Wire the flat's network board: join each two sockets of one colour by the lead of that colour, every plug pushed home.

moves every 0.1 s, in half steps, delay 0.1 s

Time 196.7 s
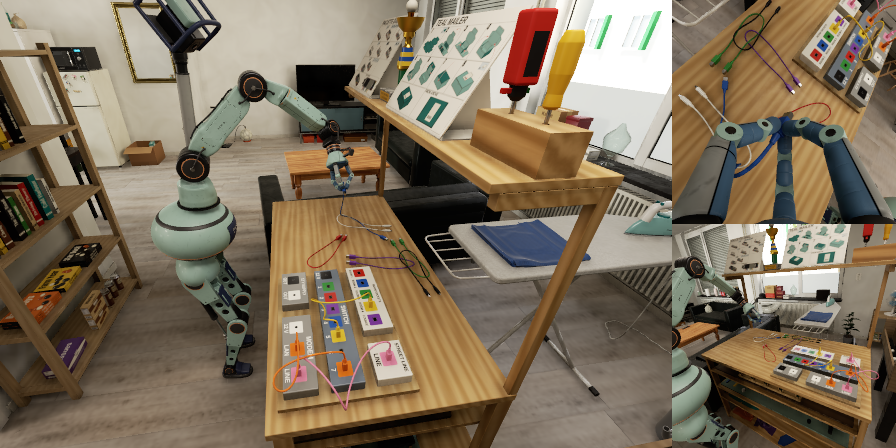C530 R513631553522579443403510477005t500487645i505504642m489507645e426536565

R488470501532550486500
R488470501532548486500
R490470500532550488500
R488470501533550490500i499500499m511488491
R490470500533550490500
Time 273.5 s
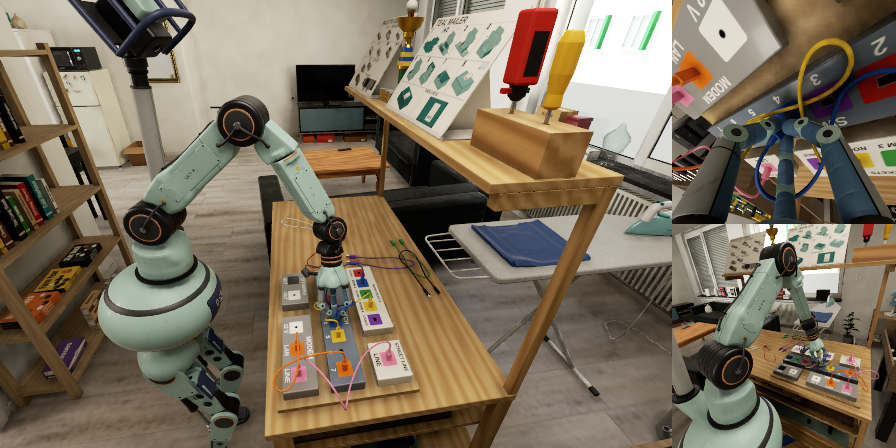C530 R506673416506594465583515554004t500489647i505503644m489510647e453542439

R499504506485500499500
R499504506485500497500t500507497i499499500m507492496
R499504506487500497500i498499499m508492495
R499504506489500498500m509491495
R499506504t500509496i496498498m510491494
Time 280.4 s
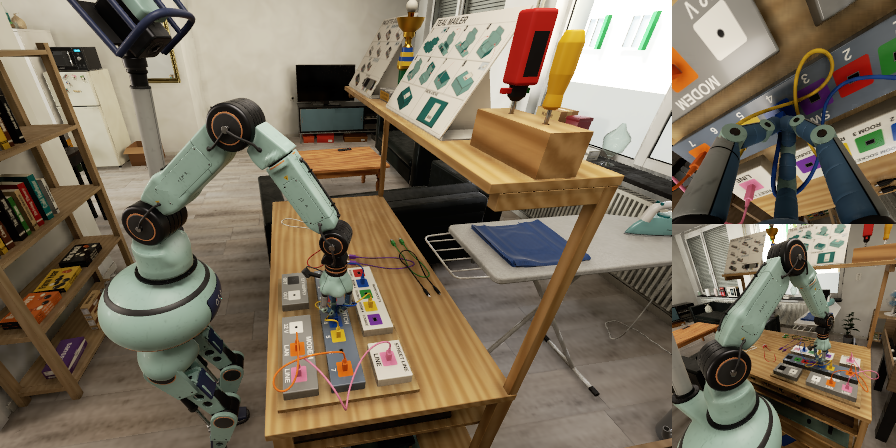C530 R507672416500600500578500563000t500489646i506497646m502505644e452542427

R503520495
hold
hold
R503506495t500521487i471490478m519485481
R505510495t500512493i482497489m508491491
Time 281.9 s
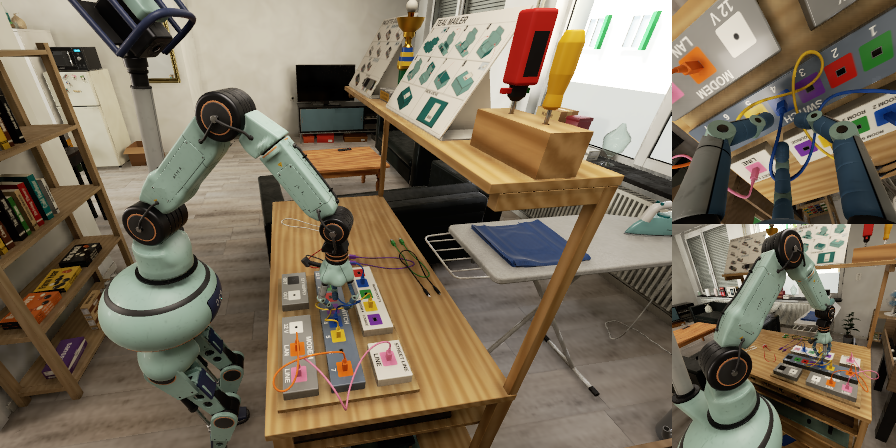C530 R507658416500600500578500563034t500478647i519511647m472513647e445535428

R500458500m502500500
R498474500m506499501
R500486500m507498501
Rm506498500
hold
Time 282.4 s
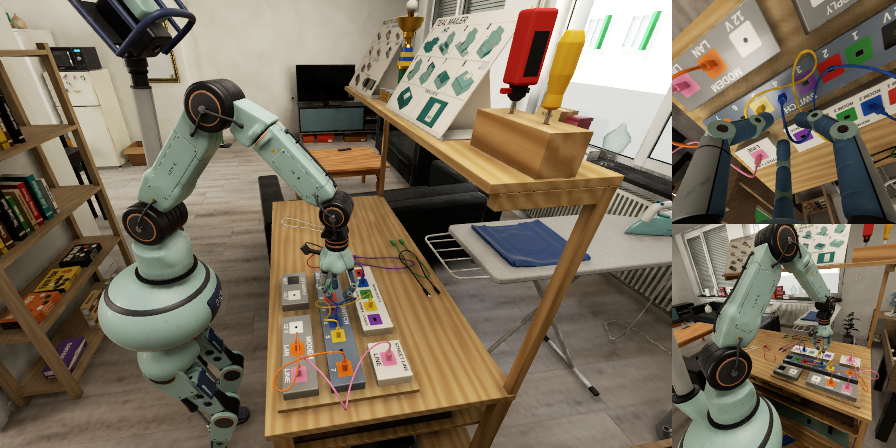C530 R507651416500600500578500563030t500478647i519511647m478512647e441532429

hold
R501482504500498498500
R503462512501498494500
R508454535503494493500
R518458559505488495500
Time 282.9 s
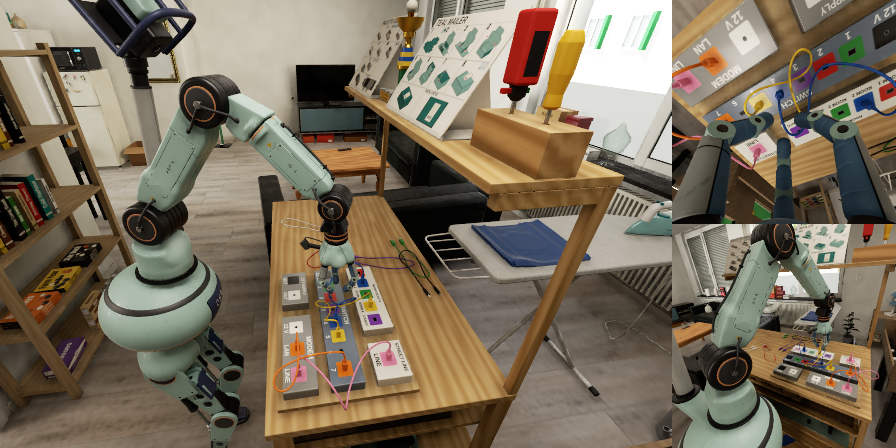C530 R508645419504600501576497565029t500478647i519511647m480511647e437529431

R529472580508484498500
R534488595513484503500
R536498601516484507500
R536500602518482506500
R536502601520482508500
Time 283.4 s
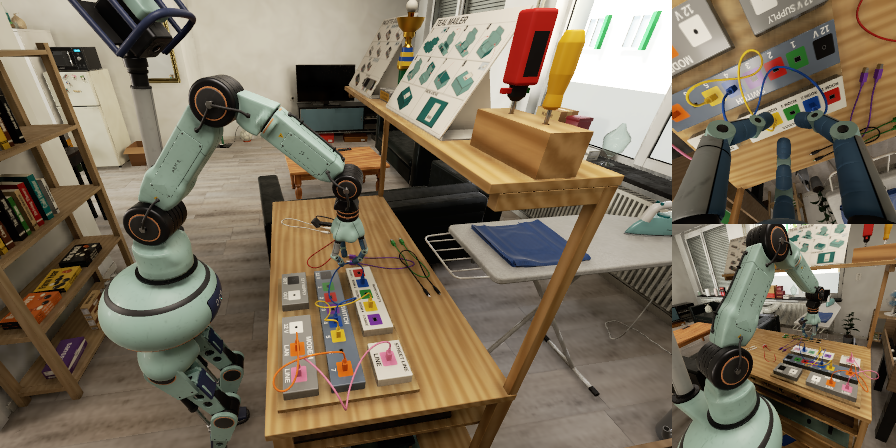C530 R517641445500599512566491575029t500478647i519511647m480511647e442532438

R536502602522482507500
R538500602522482507500
R536500601522482505500
R536504601522482505500
R535514597522482505500
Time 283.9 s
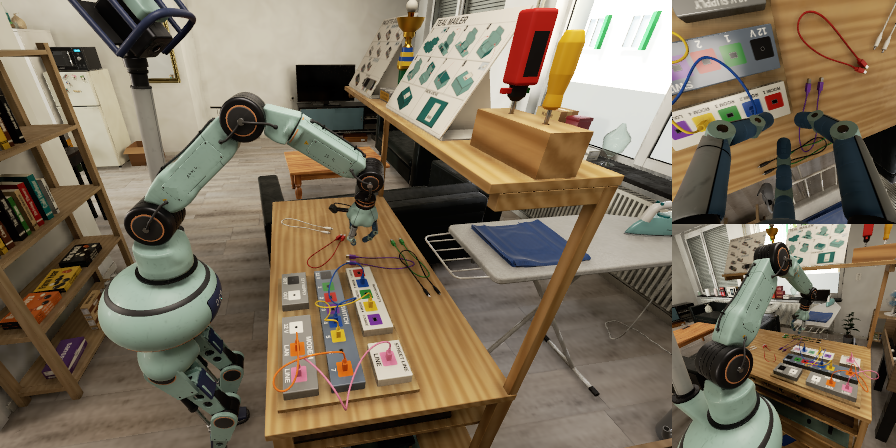C530 R526641473490595529553480583029t500478647i519511647m480511647e454544446

R528540586520486508500
R521568571517488510500
R513584548511490512500
R507586529507494511500
R502576516502498508500
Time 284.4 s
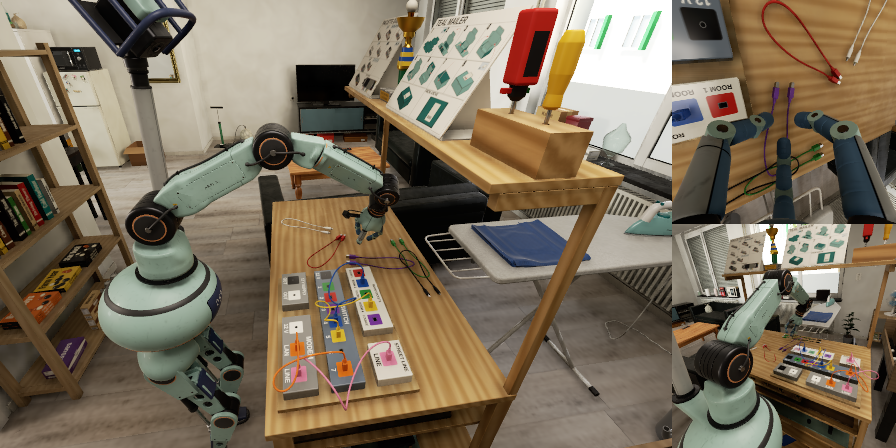C530 R530661491476589539546475585029t500478647i519511647m480511647e467565452

R500564510501500504500
R499546506500500502500
R499532502500500502500
R500518502
R500510500
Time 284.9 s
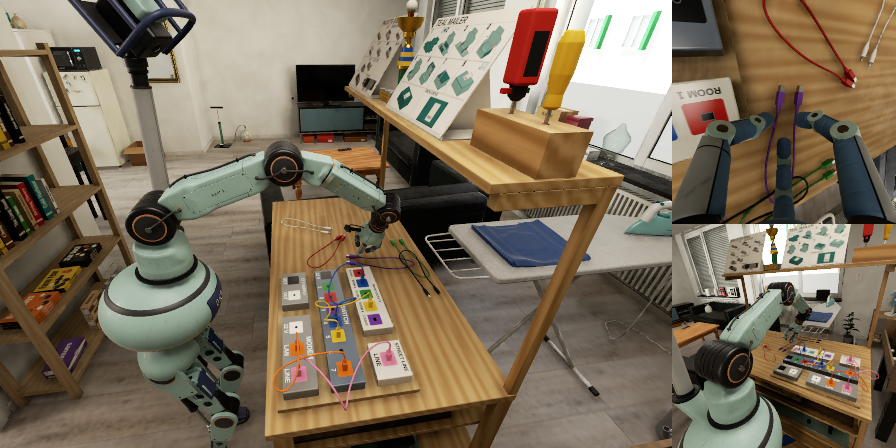C530 R530670492474588539546476585029t500478647i519511647m480511647e470573453

R500502500498500500500
hold
hold
hold
R492514508502498500500
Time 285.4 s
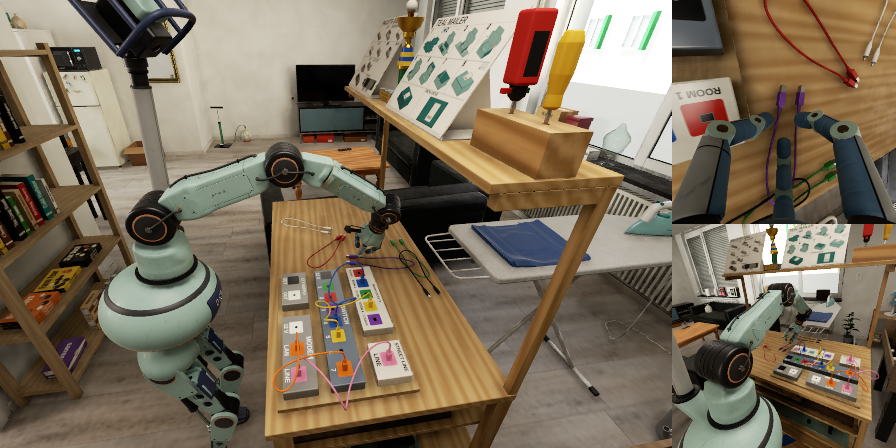C530 R530671492474588538546477586029t500478647i519511647m480511647e471574453

R483528516502496500500
R476538522500494500500
R475544524500492500500
R477548524
R482546521500496500500
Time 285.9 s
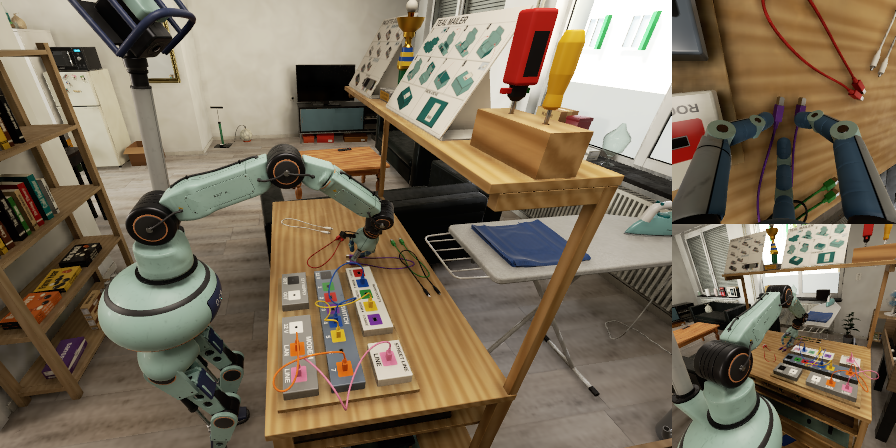C530 R524681497472588538542476588029t500478647i519511647m480511647e471577457

R487536515
R492526510
R495514503
hold
hold
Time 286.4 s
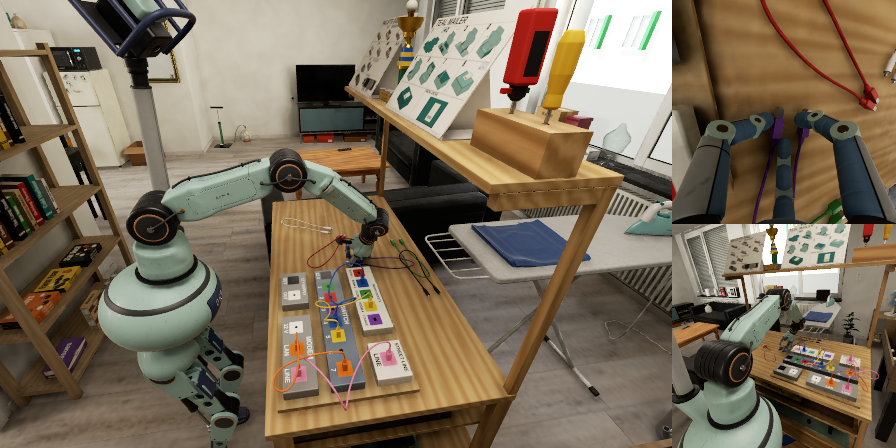C530 R522687500471588537541476588029t500478647i519511647m480511647e471580459

hold
hold
hold
R502504501
R502508501
R502508500
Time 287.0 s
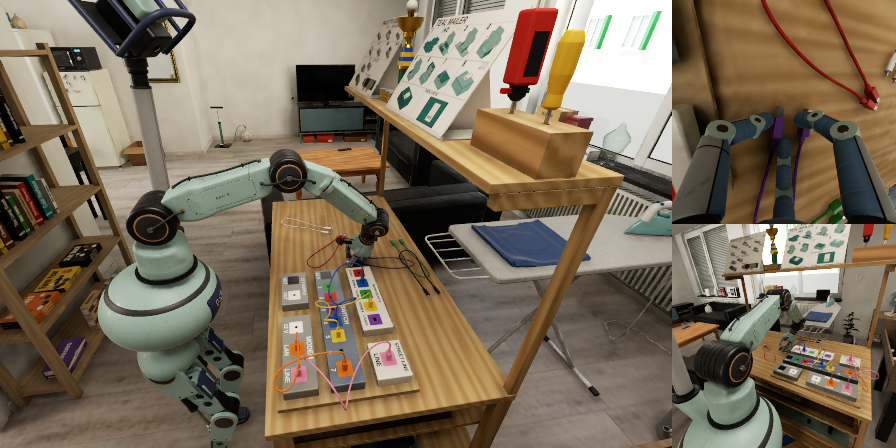C530 R522688500471588537541476588029t500478647i519511647m480511647e472581459

R500508500
R500508502
R500500500t500499500
Rt500498500
hold
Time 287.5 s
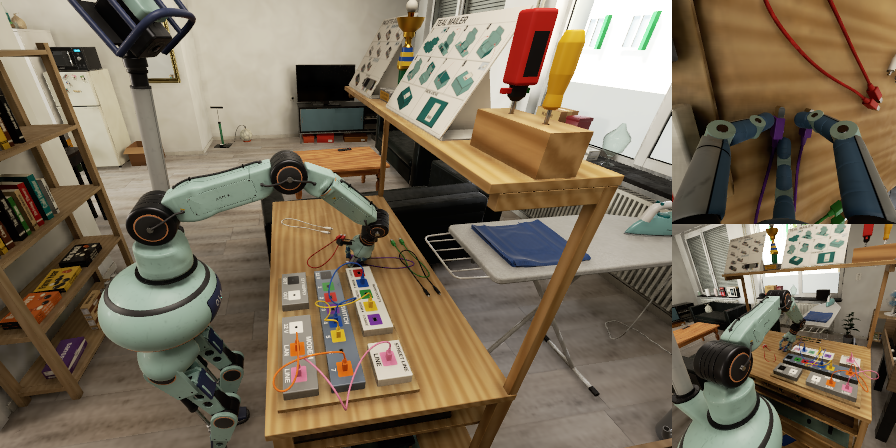C530 R522688500471588537541476588029t500478646i519511647m480511647e472581459

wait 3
R500504498t500501501i499499500m501500500
R500506498t500503499i495497498m505497498
Rt500506498i490494496m509495496
Rt500508497i488493495m512493495
R500502502t500506498m509495496
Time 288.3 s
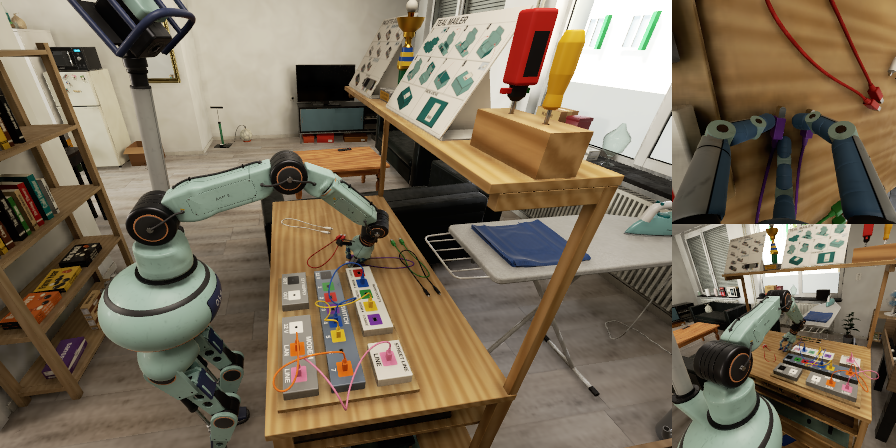C530 R522689499471588537541476588015t500482645i511506644m487508644e472581459

Rt500502499i498499499m502498499
Rt500503499
Ri500499500m501497499
R500496500
R500490500
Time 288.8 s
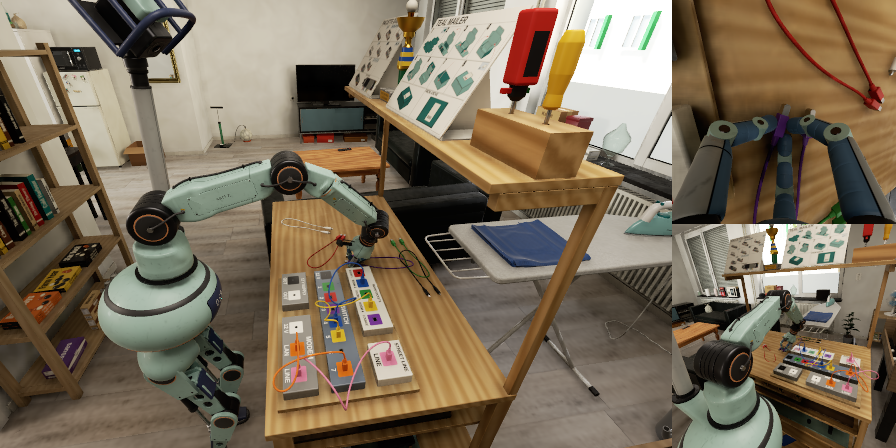C530 R522689500471588537541476588013t500483645i510506644m487508644e472581459

hold
hold
R500500500
Rm502496500
R500498500t500505499i498497499m503495499
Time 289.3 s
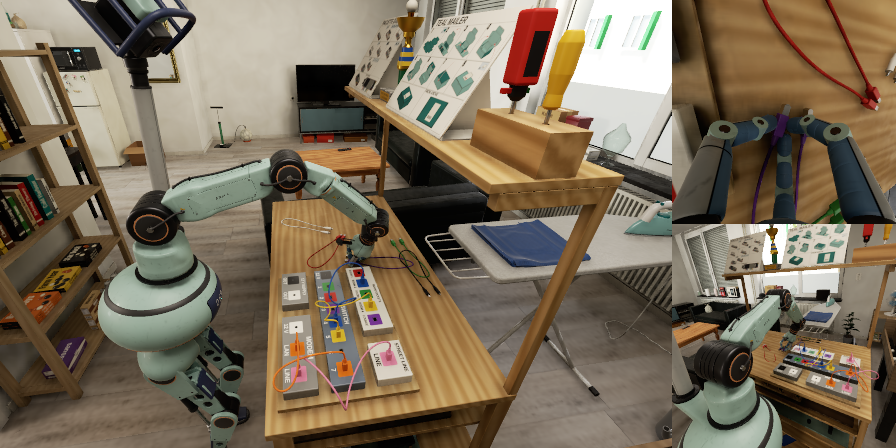C530 R522687500471588537541476588014t500483645i510506644m487508644e472580459

R500488502t500506498i496496498m505494497
R499474504500502498500t500507497m506495496
R497462513500516498500t500508497i496496498m507494496
R497458523500530498500
R496466538498544499500
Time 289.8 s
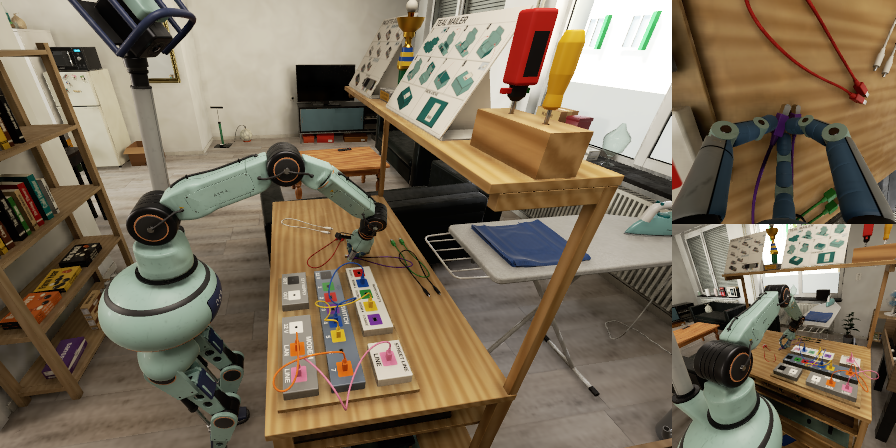C530 R522679504479589541554476581011t500483646i509505644m488507645e469572459

R497478548498552499500i497496498
R497488550500556500500
R501494549500558500500
R503500549500558502500
R505506548502556501500
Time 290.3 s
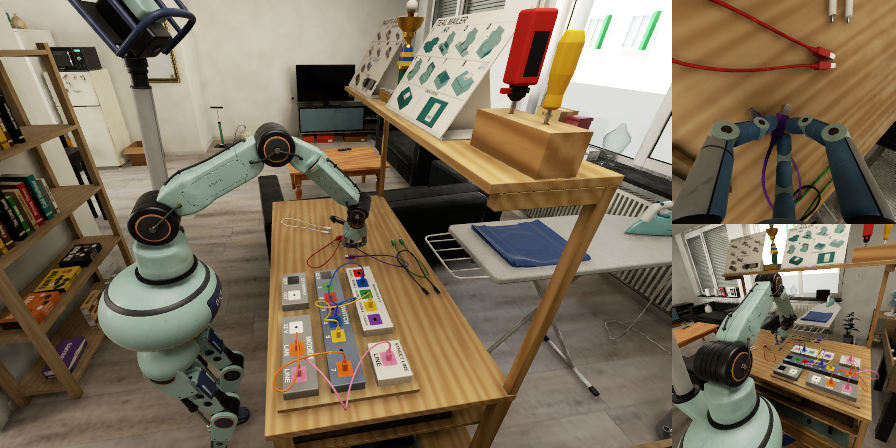C530 R523677516499589546585477547011t500483646i509505644m488507645e462562465

R509514549502552500500t500509496i496495497m506493496
R509522547502546500500
R506528536502532500500t500510495i495494496m508492495
R505530523502518500500t500511494i493493495m509491494
R503524512502508501500t500510495i495494496m507491495
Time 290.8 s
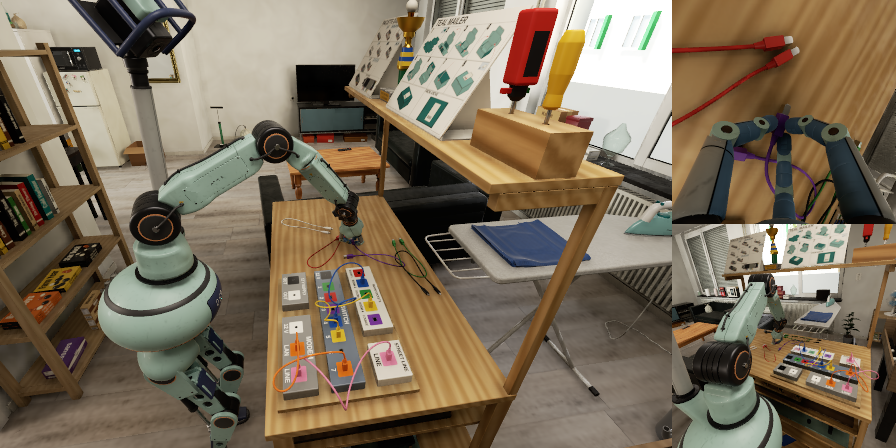C530 R525683527516588544596476513011t500483645i509505644m488507644e461564472

R501520504500502502500t500508496i498496498m504493497
R502510501
R500506502t500509496
hold
hold
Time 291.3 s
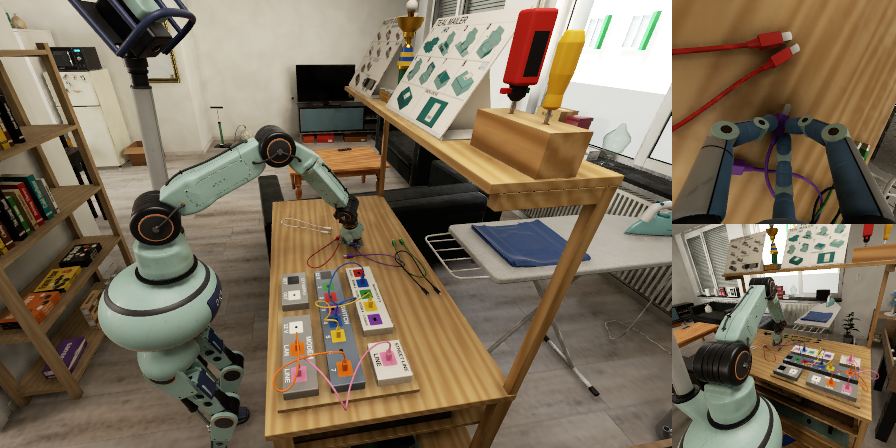C530 R525686527515588544597477512011t500483645i509505644m488507645e462567473

hold
R500502500i499496499
R500506500
R500510498
R500510498
R500510500
R500510500
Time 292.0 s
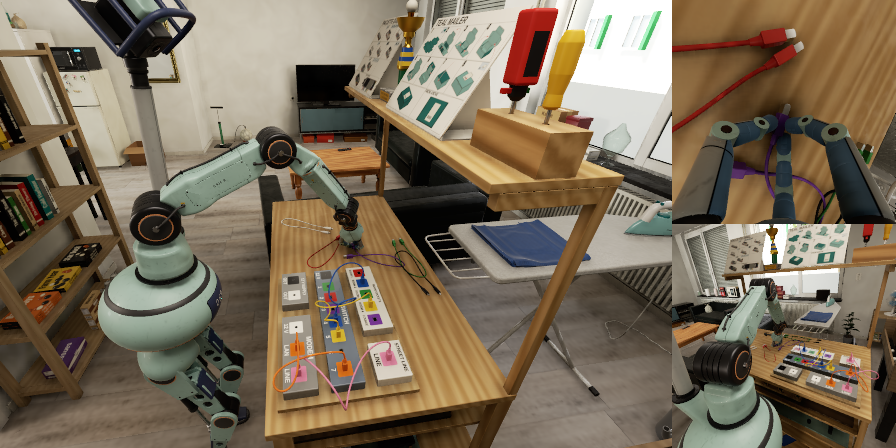C530 R525688527515588544597477513011t500483645i509505644m488507645e462568473

R500510500
R500500500t500511495i497494497m507491495
Rt500509496
R500500502t500511495
hold
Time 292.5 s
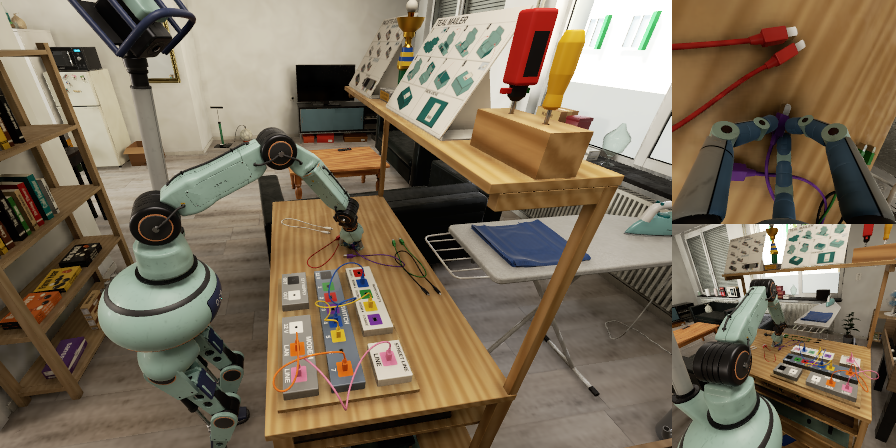C530 R525688527515588545597477512011t500484645i509505644m488507645e462568473

hold
hold
R500500500500500498500t500507497i498496499m505494497
Rt500502499i500499499m501499499
Rt500498500i501501500m499501500
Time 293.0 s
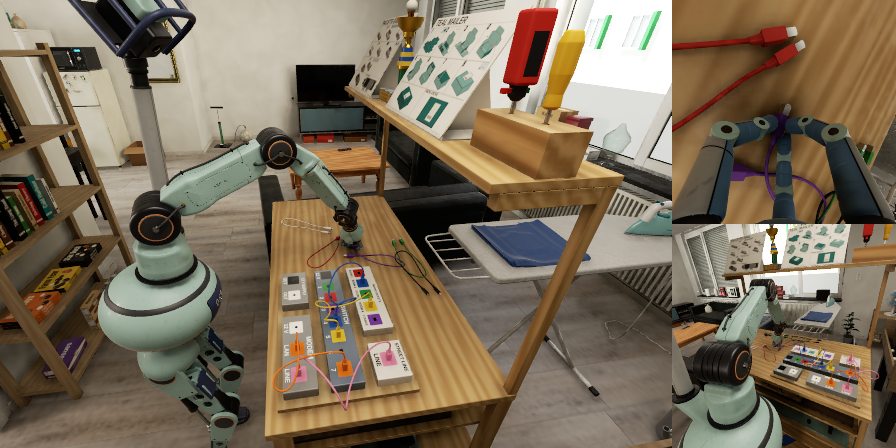C530 R525688527516588544596476512012t500483645i509505644m488508645e462568473

R500500500t500496500i503502500m497501500
Ri504502500m497501500
Ri503501500
Rt500499500
R500498500t500499500
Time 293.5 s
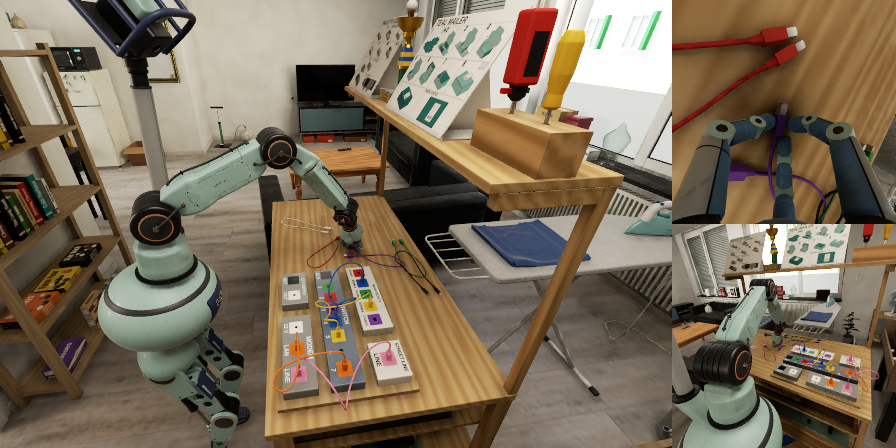C530 R525688527516588544596476513019t500480645i513507644m484509645e462568473

R500494500
R500488500
R500476500
R500468500
R498478500i504502501m498501500
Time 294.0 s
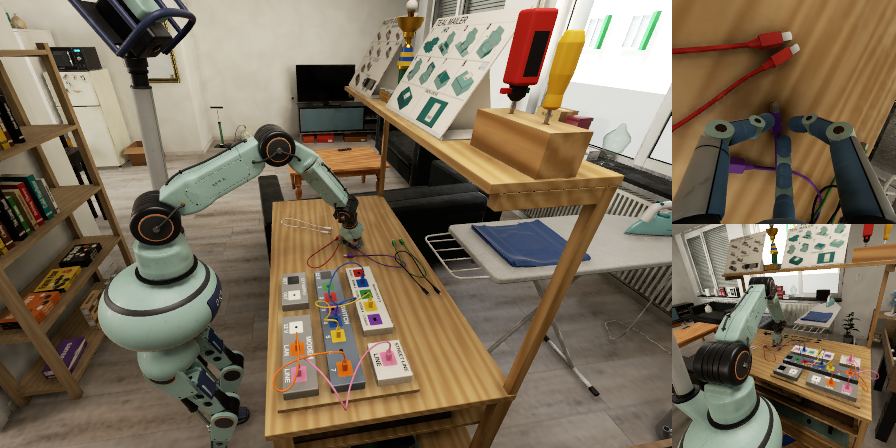C530 R525684527516588544596476512020t500479645i513507644m484509645e461565472

R500492500t500499501i505503502m497501501
R500500500i505503502m497502501
Rt500499501i504503502
R500498500
R503486495505490503500
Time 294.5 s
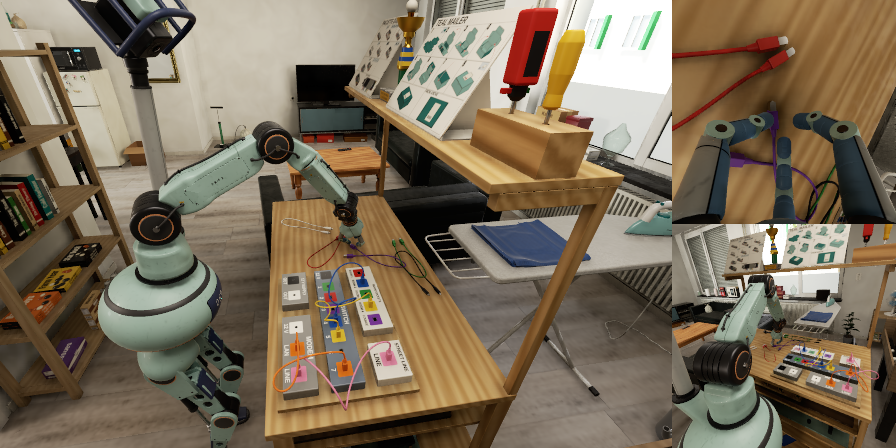C530 R525682527516588544596476512028t500478646i519511646m481511646e460564472

R506474490510480506500m499500500
R512470481516470509500i501500500
R513474474521462510500
R516480470527458508500
R517484467532456507500
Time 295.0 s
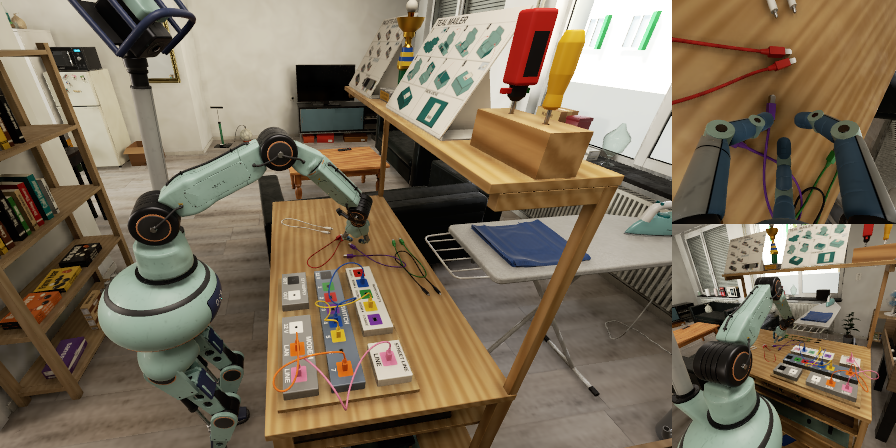C530 R527675522495580559591479537029t500478646i520511646m480511646e466569464

R519490467533458502500
R517494469531460499500
R514498474528466496500
R513500474525472494500
R509504477519480495500
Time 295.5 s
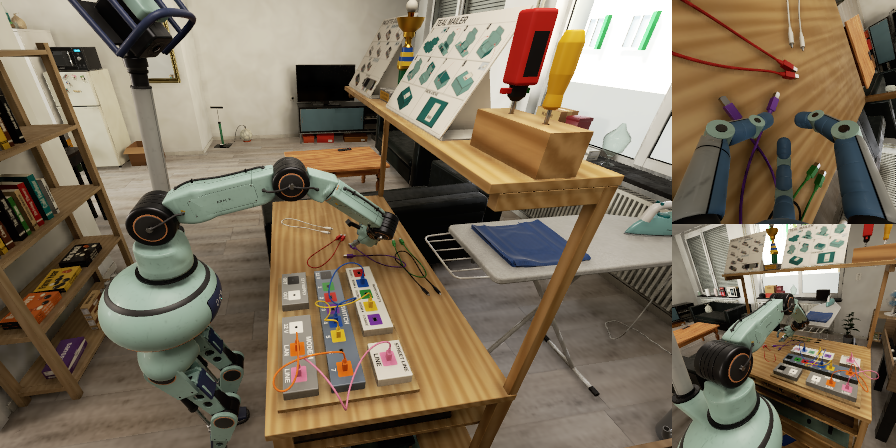C530 R531673515472563573574465558029t500478646i520511646m480511646e475588455

R506506482516486496500
R504510491510490498500
R502514500
R499512504502498500500
R497506505
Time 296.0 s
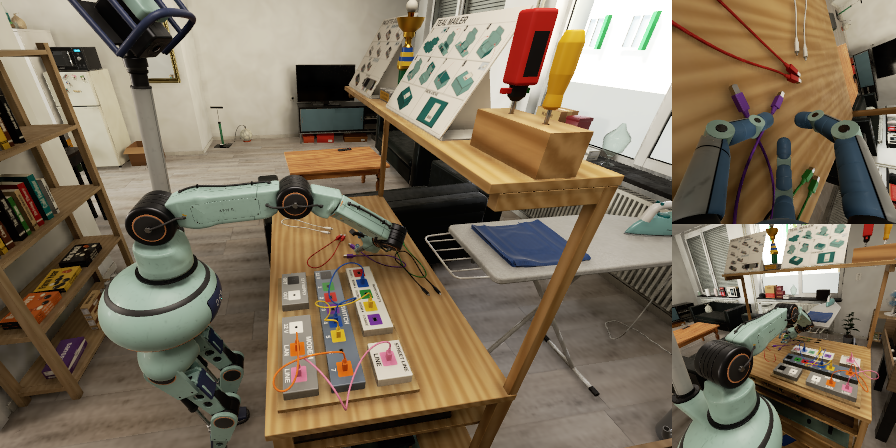C530 R531676513467558575568459561029t500478646i520511646m480511646e476598453

R499504502
hold
hold
hold
R493506514500496500500
R486514528500494500500
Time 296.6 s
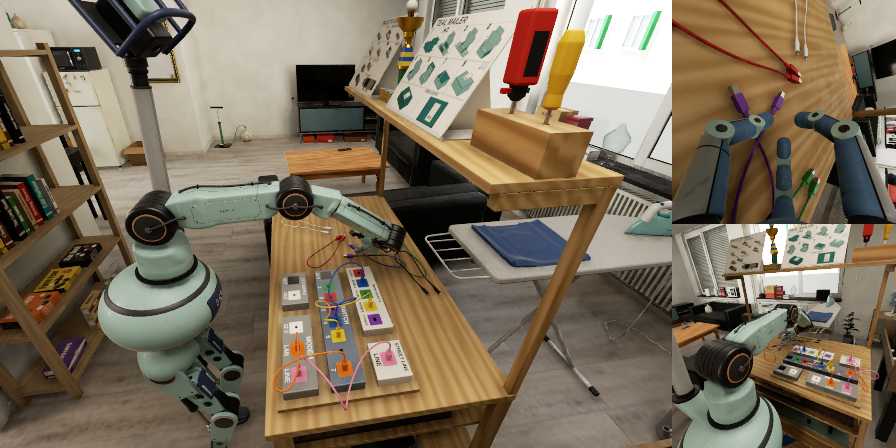C530 R531676513467557575568459561029t500478646i520511646m480511646e476599454

R482524537500492500500
R483526541500492500500
R480530539500492500500
R483530535500494500500
R486528528
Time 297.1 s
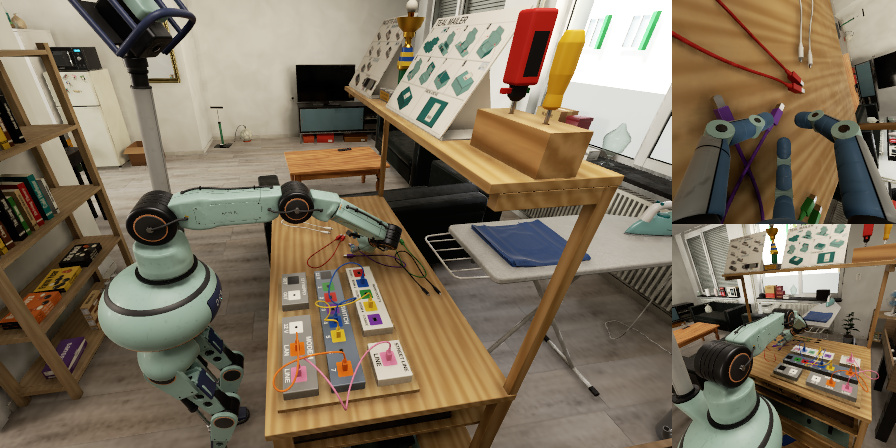C530 R526683523461557572563459566029t500478646i520511646m480511646e475607460

R492520518
R496510509
hold
hold
hold
R500502500
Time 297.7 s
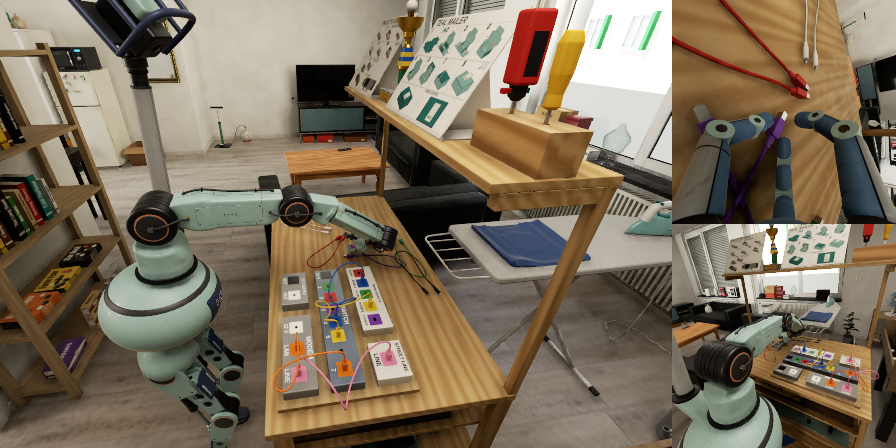C530 R524687526461557572563459566029t500478646i520511646m480511646e475609461

R500506500
R500508500
R500508500
R500500500
R500502498t500499500
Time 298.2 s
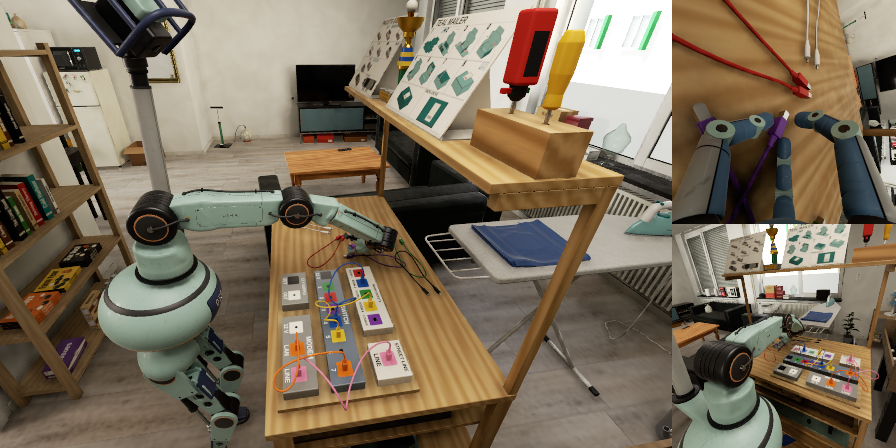C530 R524687526461558572563459567029t500478646i520511646m480511646e475609461

hold
hold
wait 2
R500508498t500501500i498499500m501499500
R500512498i497498499m503499499
Rt500504498i493496497m507496497
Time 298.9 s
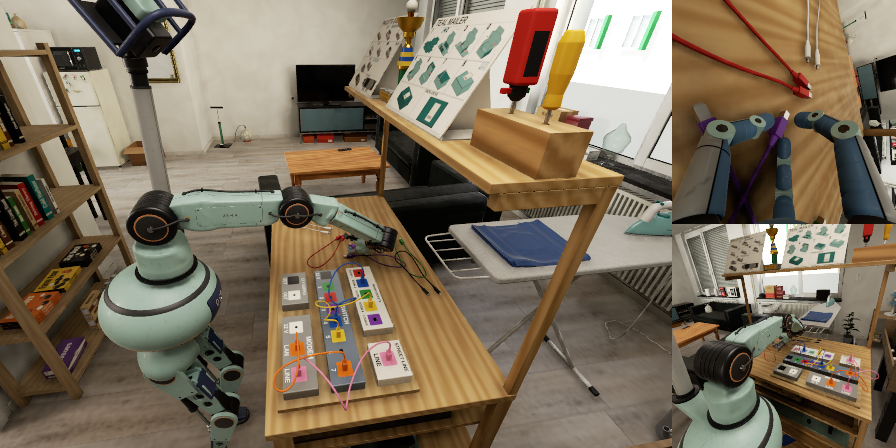C530 R524688526461558572563460567026t500480646i518510646m481511646e475610461

R502512500501498498500t500504498
R502510500t500503499i495497498m505497498
hold
R500508500504500499500
hold
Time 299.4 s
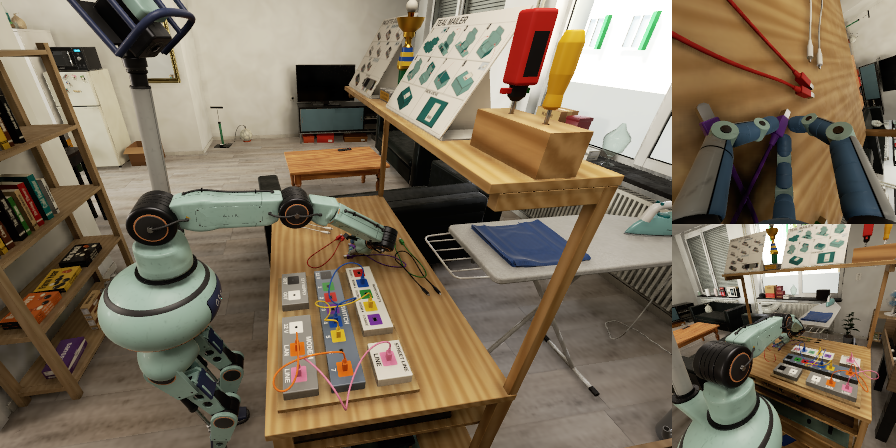C530 R524688526461559571563460567013t500485644i512507643m487508644e475610461

Ri499500500m502498500
Rt500501500
hold
Ri499499500m502498499
Rt500501500m503498499
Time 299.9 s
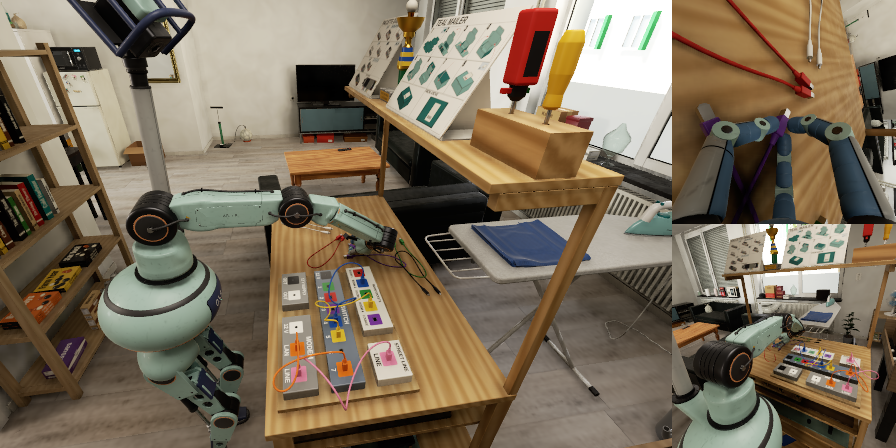C530 R524688526461559571563460567012t500485644i511506643m487508645e475609461

hold
R500502502t500502500
R500494502i499500500m503497499
R500480502
R500470500t500501500i501501501m501498500
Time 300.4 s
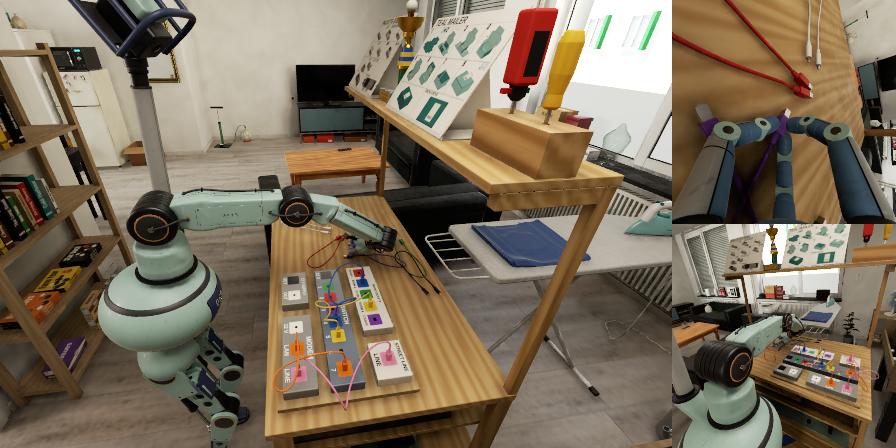C530 R524686526461558572562459567011t500485645i510506643m488508645e475607461

R500476498m500498500
hold
R500498500m501498499
Rm502498499
hold
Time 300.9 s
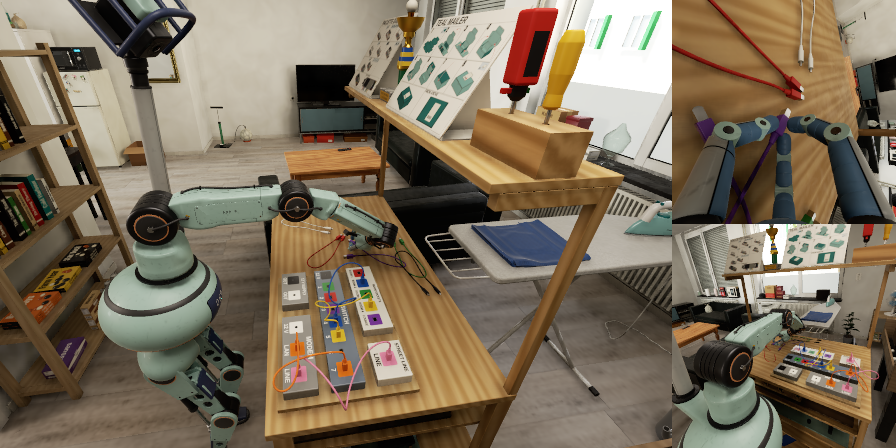C530 R524683526461558572562459567013t500485646i511507644m487507646e475604461

R500500500t500502499
R500498500t500503499i498499500m503497498
R502484500500502502500t500506498i495497498m506496497
R504466499502506501500
R505448497505510503500t500506498i496497498m507495497
